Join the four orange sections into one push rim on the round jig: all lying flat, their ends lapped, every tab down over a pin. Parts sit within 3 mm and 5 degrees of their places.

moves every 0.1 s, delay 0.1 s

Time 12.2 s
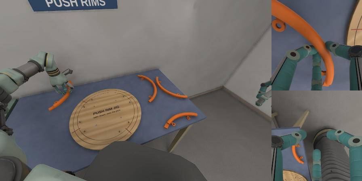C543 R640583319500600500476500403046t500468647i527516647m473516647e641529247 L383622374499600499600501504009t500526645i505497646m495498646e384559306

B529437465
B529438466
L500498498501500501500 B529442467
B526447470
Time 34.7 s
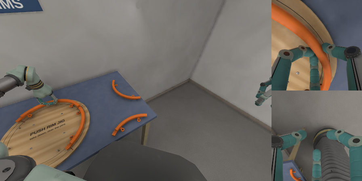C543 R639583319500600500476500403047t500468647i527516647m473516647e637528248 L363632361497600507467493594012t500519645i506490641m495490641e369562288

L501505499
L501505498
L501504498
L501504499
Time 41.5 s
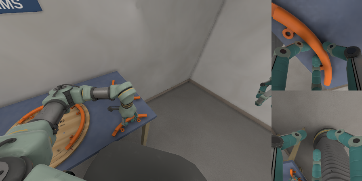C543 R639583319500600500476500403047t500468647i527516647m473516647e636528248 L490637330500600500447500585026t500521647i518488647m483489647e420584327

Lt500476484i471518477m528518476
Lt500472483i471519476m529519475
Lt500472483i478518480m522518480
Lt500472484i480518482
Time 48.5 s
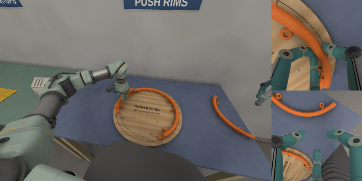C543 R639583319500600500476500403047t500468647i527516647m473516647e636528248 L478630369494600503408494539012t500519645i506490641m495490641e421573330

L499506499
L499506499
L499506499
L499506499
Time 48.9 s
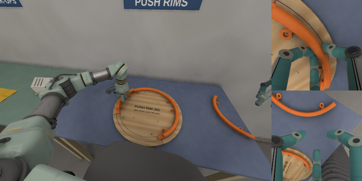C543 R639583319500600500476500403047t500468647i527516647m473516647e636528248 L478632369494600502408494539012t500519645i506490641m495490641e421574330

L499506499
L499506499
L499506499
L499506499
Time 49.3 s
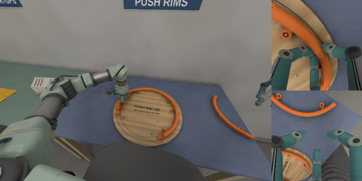C543 R639583319500600500476500403047t500468647i527516647m473516647e636528248 L478634369494600502408494539012t500519645i506490641m495490641e421576330

hold
hold
hold
Lt500474485i480516482m519518481
L499499499t500484492i490510492m509512491
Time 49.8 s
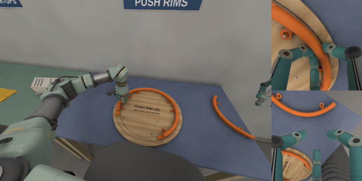C543 R639583319500600500476500403047t500468647i527516647m473516647e636529248 L478636369494600503408494539012t500519645i506490641m495490641e421577330

L499498499t500502499i508499502m490501502
Lt500511502i519492505m479494505
Lt500513502i522491506m477491506
L499498500t500512502i522493505m477492505
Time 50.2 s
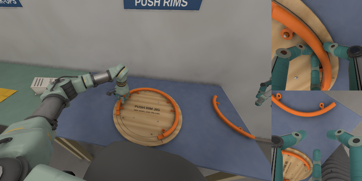C543 R639583319500600500476500403047t500468647i527516647m473516647e636528248 L478636369494600502408494539035t500528646i520485645m480486645e421576330

Lt500504501i509498502m487496502
Li506500501
hold
Li502501500m497500500
R499500500500497500500 L499496499m498500500
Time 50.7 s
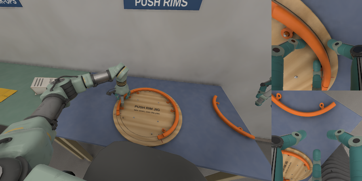C543 R639583319500600500476500403047t500468647i527516647m473516647e636529248 L478635369494600502408494539051t500532647i529484647m469483647e421576330

R498504502500493500500 L499489499m499501500
R498510505500485500500 L497477498i500501500m501501500
R498516508500477500500 L492465496i498500500m504501500
R498521511500468500500 L482458491499500499500
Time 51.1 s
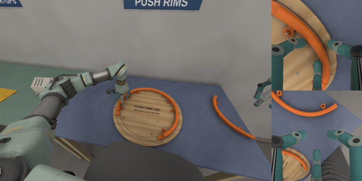C543 R638586320500600500490500401047t500468647i527516647m473516647e636530249 L477630368494600502408494539051t500532647i529485647m469484647e420573330

R498527514500461500500 L468455485
R497531516500456500500 L455457480m502500500
R497533517501454500500 L447460476499500499500
R497533517501453500500 L442464474499500498500
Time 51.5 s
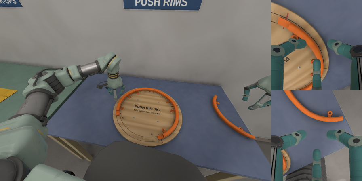C543 R638595325500600499530499404047t500468647i527516647m473516647e635532253 L467617364495600502408495539048t500532647i528484647m472484647e412566328

R498533516501453500500 L441468473
R498534517500452500500 L440470472499500498500
R498535517500453499500 L440472473
R498536517501453500500 L440473473499500499500
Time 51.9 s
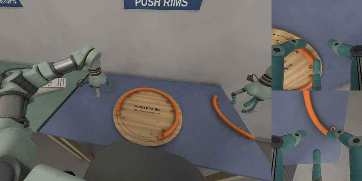C543 R638608331500600499579500438047t500468647i527516647m473516647e633539262 L446606355498600501408497539048t500532647i528484647m473484647e389558315

R498536517501453500500 L439475472499500499500
R498535516501455500500 L442476473499500498500
R498532514500459500500 L447479475
R498528511500467500500 L457483480499500499500
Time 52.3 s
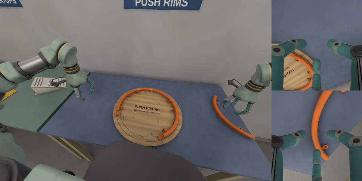C543 R637618337500600500598500480047t500468647i527516647m473516647e630544267 L429599347499600501408499539048t500532647i528484647m473484647e378555303

R499522508500475500500 L468488485
R500516505501484500500 L480492490499500500500
hold
hold
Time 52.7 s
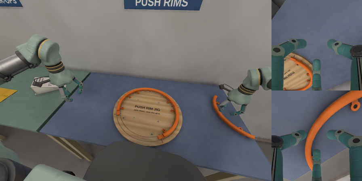C543 R637626340500600500600500509047t500468647i527516647m473516647e628550272 L418595343500600500408500539048t500532647i528484647m473484647e371552293

hold
L500499499
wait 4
L501498499
R500498498
hold
hold
hold
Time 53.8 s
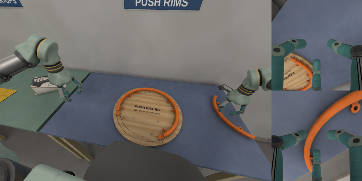C543 R637626340500600500600500509047t500468647i527516647m473516647e628549271 L418595343500600499408500539048t500532647i528484647m473484647e371552293

R500504498
R500509498500499500500
R500517497
R500520498
R500521498
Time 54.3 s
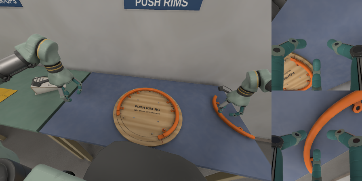C543 R637629339500600500600500509047t500468647i527516647m473516647e628551272 L418595343500600499408500539048t500532647i528484647m473484647e371552293

R500520498t500505500i496498500m504498500
R500516499t500512500i490494500m510494500
R500512498t500513500i490494500m510494500
R500506499t500513500i489494500m511494500
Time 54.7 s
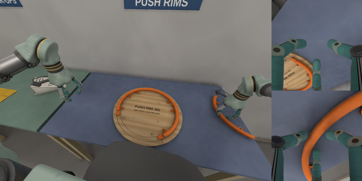C543 R637637339500600500600500510034t500476647i522513647m478513647e627556273 L418595343500600499408500539048t500532647i528484647m473484647e371552293

Rt500505498i493496497m507496497
Rt500515491i481488488m519488488
Rt500525483i471481475m529481475
Rt500528482i472481475m529481475
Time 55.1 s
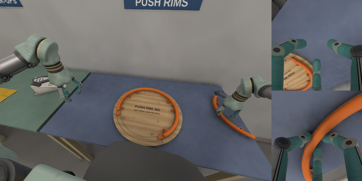C543 R637638339500600500600500510020t500480647i514510645m486510645e627556273 L418595343500600500408500539048t500532647i528484647m473484647e371552293

Rt500529483i477481479m524481479
Ri479481481m521481481
hold
Rm521480480
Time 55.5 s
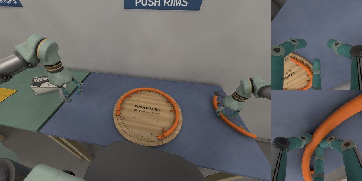C543 R637638339500600500600500510012t500482645i506510641m495510641e627556273 L418595343500600499408500539048t500532647i528484647m473484647e371552293

hold
hold
R500490498
R498479498
R490466496500498499500
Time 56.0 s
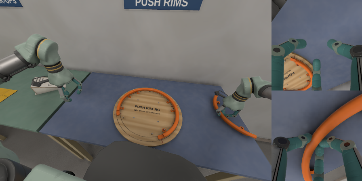C543 R637637339500600500600500510012t500482645i505510641m495510642e627556272 L418595343500600499408500539048t500532647i528484647m473484647e371552293

R478459494500496500500
R457461490500492500500
R438468486499489500500
R424477483499486500500
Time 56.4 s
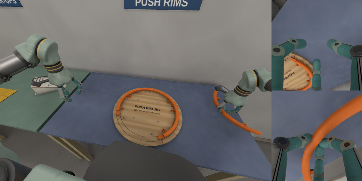C543 R629625338500600500599500515012t500482645i505510641m495510642e629548269 L418595343500600499408500539048t500532647i528484647m473484647e371552293

R418483482499485500500
R417488481499484501500
R416491481500484501500
R417494481500484501500
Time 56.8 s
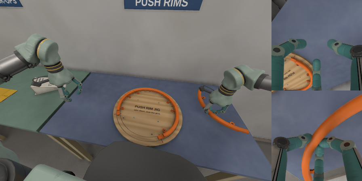C543 R599619332500600499594500534012t500482645i505510641m495510642e628542270 L418595343500600499408500539048t500532647i528484647m473484647e371552293

R416495481500485501500
R416496481499485501500
R416498481499485501500
R416500480499484501500
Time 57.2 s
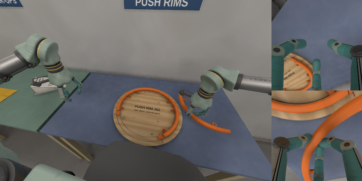C543 R571618326500600499587500550012t500482645i505510641m495510642e620540280 L418595343500600499408500539048t500532647i528484647m473484647e371552293

R417501481500484501500
R417502481500484501500
R417503481500485501500
R417504481499485501500
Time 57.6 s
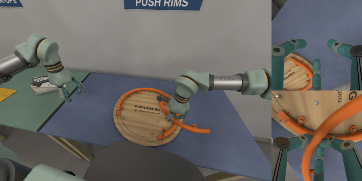C543 R547619321500600499578501563012t500482645i505510641m495510642e609540289 L418595343500600499408500539048t500532647i528484647m473484647e371552293

R417505480499484501500
R417508481500484501500
R419510481500485501500
R426513483500486502500
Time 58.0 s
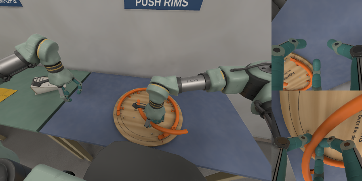C543 R519622315500600498565502576012t500482645i505510641m495510642e588542302 L418595343500600499408500539048t500532647i528484647m473484647e371552293

R437514485500488502500
R454516488500491501500
R471515492500494501500
R485511495
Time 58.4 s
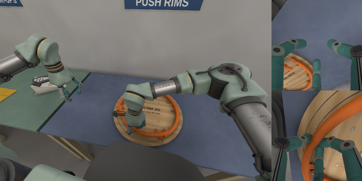C543 R499627311499600498555503584012t500482645i505510641m495510642e568547308 L418595343500600499408500539048t500532647i528484647m473484647e372552293

hold
hold
hold
hold
hold
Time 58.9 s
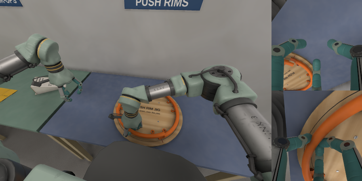C543 R496629311498600497553503585012t500482645i505510641m495510642e564549308 L418595343500600499408500539048t500532647i528484647m473484647e372552293

hold
R502498499
hold
hold
R501499499
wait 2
R501500499
R501502499499500501500
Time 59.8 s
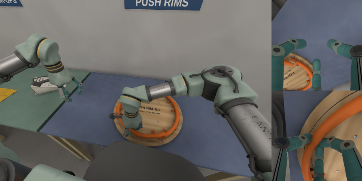C543 R497629311498600497553503585012t500482645i505510641m495510642e565549308 L418595343500600499408500539048t500532647i528484647m473484647e372552293

R501504500497500502500
R501505500497500503500
R501505500497500503500
R501505499
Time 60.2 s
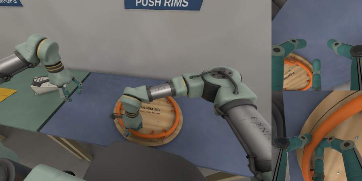C543 R497630311497600495553506585012t500482645i505510641m495510642e566551308 L418595343500600499408500539048t500532647i528484647m473484647e372552293

R501505498
R500506498
R500505499
R500505499
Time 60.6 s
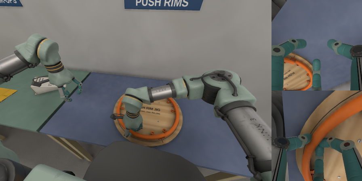C543 R497633311495600493553508584012t500482645i505510641m495510642e566554308 L418595343500600499408500539048t500532647i528484647m473484647e372552293

R501505499
R501505499
R501505499
hold
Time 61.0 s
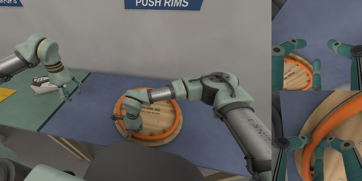C543 R497635311495600493553508584012t500482645i505510641m495510642e566555308 L418595343500600499408500539048t500532647i528484647m473484647e372552293

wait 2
Rt500527484i480482481m520482481
R501499499t500516491i490488491m510488491
Rt500498499i509499502m491499502
R501497499t500488501i521506505m479505505
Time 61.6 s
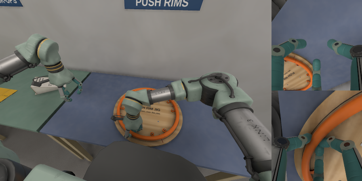C543 R497636311495600493553508584012t500481645i506510642m494510642e566555308 L418595343500600499408500539048t500532647i528484647m473484647e372552293

R500493499t500487501i522509505m478509505
R501486498t500488502i522508504m478508504
R502474498t500495501i509503501m491503501
R507465498t500500501i502499500m498499500
